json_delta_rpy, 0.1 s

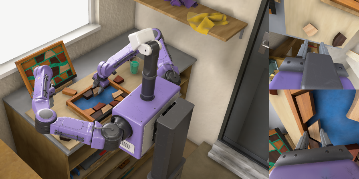R 528 -190 56, 34 -3 -94, -93 9 -34, 41. L 580 160 156, 0 0 -100, -100 0 0, 41. Base. Camera -550 1019 1457, 42 -63 -65, -81 -59 5

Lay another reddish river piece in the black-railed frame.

{"right": {"position": {"x": 3.0, "y": -0.4, "z": 0.0}}}
